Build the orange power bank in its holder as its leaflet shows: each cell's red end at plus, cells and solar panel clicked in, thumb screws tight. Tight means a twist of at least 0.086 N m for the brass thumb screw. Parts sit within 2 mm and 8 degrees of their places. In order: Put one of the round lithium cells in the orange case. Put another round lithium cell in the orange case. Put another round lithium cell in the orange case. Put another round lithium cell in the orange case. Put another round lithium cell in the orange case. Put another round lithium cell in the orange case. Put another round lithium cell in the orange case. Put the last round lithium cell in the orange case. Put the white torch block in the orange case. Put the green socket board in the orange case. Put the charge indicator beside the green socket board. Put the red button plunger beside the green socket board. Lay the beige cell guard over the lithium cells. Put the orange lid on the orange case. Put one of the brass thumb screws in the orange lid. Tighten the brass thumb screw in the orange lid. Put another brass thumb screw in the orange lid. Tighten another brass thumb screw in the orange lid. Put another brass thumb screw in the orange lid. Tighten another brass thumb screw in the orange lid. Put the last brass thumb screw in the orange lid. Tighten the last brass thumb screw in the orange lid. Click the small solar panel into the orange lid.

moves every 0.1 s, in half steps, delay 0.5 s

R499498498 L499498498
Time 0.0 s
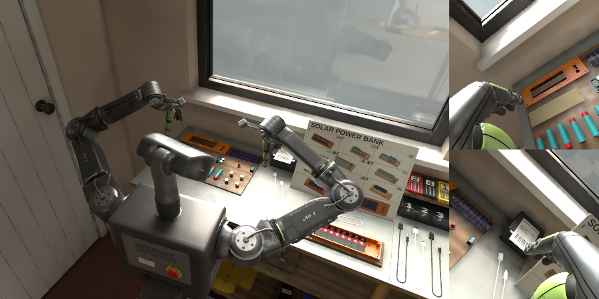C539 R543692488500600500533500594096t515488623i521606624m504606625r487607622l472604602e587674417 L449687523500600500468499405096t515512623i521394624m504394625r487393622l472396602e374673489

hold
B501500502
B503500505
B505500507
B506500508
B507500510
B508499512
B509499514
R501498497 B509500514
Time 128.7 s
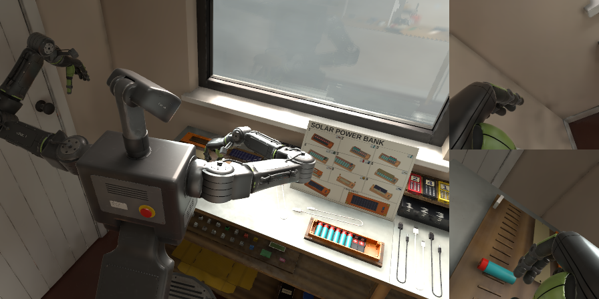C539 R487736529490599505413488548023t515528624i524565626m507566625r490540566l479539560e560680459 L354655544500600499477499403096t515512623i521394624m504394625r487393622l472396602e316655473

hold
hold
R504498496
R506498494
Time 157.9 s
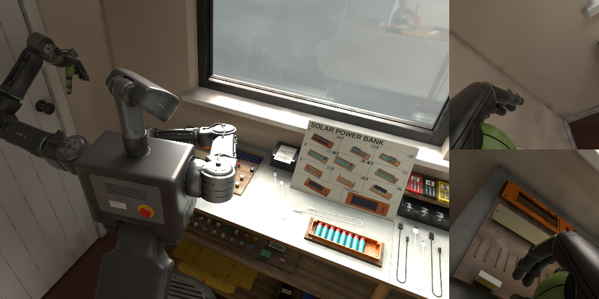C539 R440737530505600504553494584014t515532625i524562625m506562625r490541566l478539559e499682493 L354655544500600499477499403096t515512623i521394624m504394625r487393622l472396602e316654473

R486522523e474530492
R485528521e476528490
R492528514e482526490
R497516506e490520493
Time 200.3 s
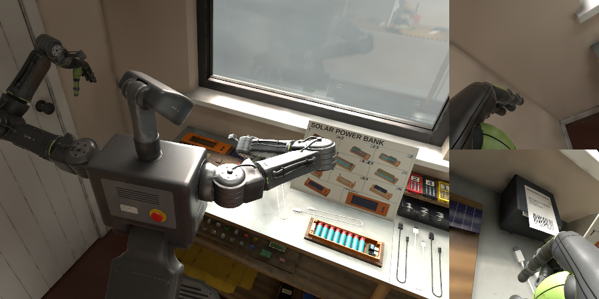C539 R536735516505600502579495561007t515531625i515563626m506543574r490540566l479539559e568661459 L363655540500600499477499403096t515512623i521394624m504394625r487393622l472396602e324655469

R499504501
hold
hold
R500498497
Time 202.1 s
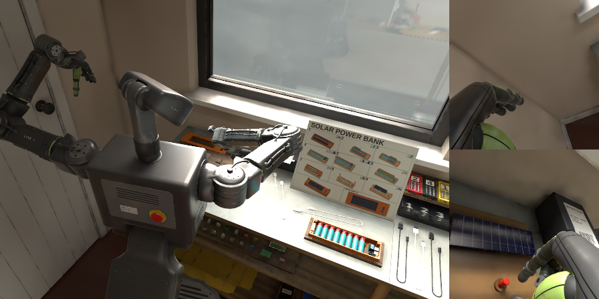C539 R521741533506600502583494555007t515531625i515563626m506543574r490540566l479539559e552668475 L362655540500600499477499403096t515512623i521394624m504394625r487393622l472396602e324655469

Rt500506500i501495500
hold
Ri501495500
Rt500505500i500495500
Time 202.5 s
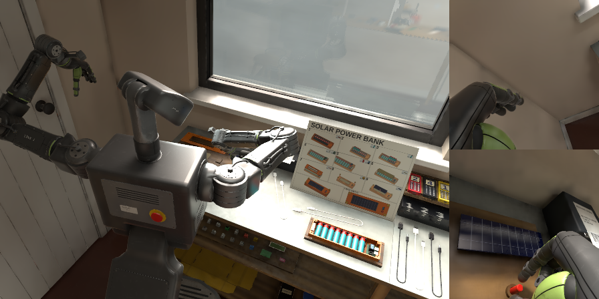C539 R521745535506600502583494555007t515531625i515563626m506543574r490540566l479539559e552669475 L362655540500600499477499403096t515512623i521394624m504394625r487393622l472396602e324655469

Rt500505500i500495500
Rt500502499i500497499
Rt501506497i502493497m500500498r500500498l500500499
Rt501507497i502492497m500500497r500500497l501500497
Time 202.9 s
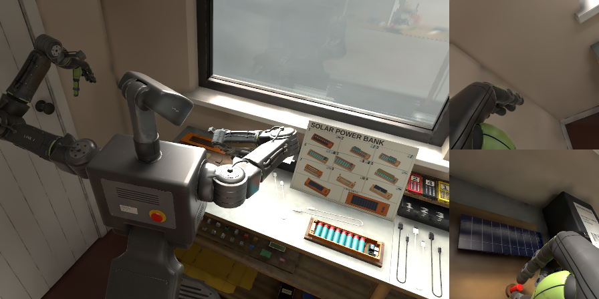C539 R521744535506600502583494555000t515536625i516559626m506543574r490540566l479539559e552669475 L362655540500600499477499403096t515512623i521394624m504394625r487393622l472396602e324655469

Rt501509497i501491497m500500497
Rm500500497r500500497
Ri501492498m500500497r500500497l500500498
Rm500500497l500500498
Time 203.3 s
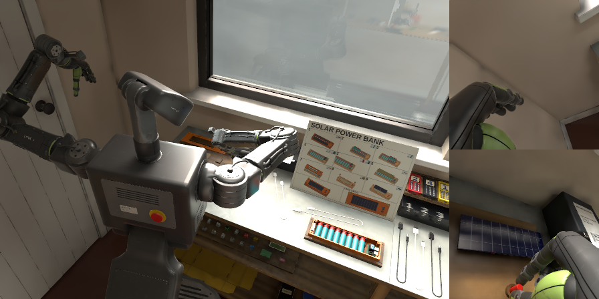C539 R521744535506600503583494555000t515537625i516557626m506543574r490540566l479539559e552669475 L362655540500600499477499403096t515512623i521394624m504394625r487393622l472396602e324655469

Rm500500497r500500497l500500498
R500496497i501492497m500500497l500501498
R501478496e503482500
R507460493500502500500m500500497r500501498l500501499
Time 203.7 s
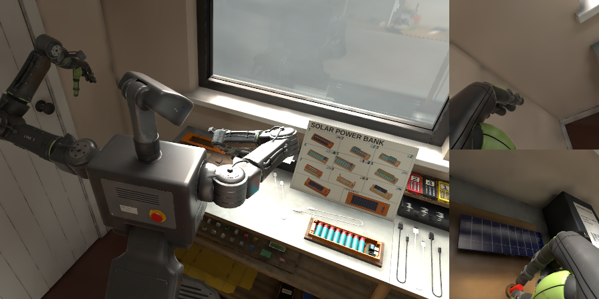C539 R521744535506600502583494555000t515537624i516556626m506544570r490540562l479539556e552669475 L362655540500600499477499403096t515512623i521394624m504394625r487393622l472396602e324655469

R525452474500506500500
R546454453500510500500
R569472430500516500500m500501499r500501499l500501499
R581490414500520500500e560488433
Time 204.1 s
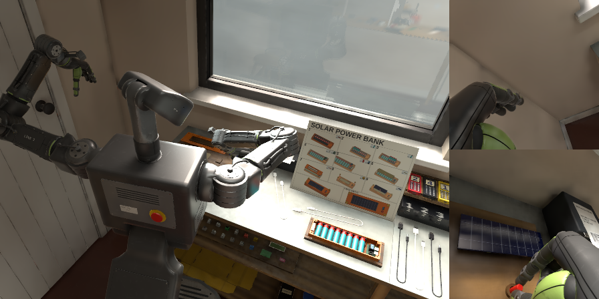C539 R521743535506600503583494556000t515537624i516556626m506544567r490540559l479540554e552668475 L362655540500600499477499403096t515512623i521394624m504394625r487393622l472396602e324655469

R588498407500522500500e561488423
R587498409500522500500
R588500407499522499500
R587498409499522499500
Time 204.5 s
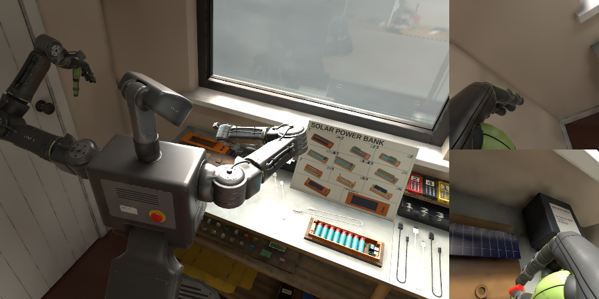C539 R530734526506600502587494549000t515537624i516556626m506544564r490541558l478541553e561663467 L362655540500600499477499403096t515512623i521394624m504394625r487393622l472396602e324655469

R588498407499522499500e541496395
R588500407500522500500e533494389
R588500410500522500500
R590498409500522500500
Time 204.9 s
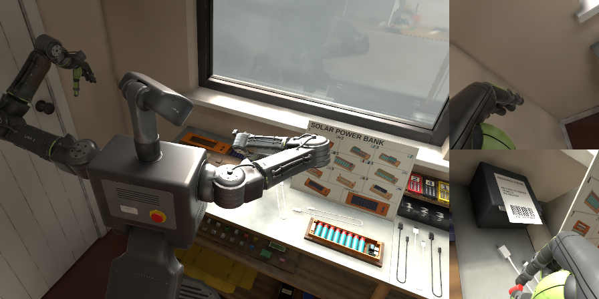C539 R549734506506600502594493534000t515537624i516556626m506545564r490542557l478541552e574662448 L362655540500600499477499403096t515512623i521394624m504394625r487393622l472396602e324655469

R587496409500520500500
R587498409499522499500
R587498409499522499500
R588498410499522499500
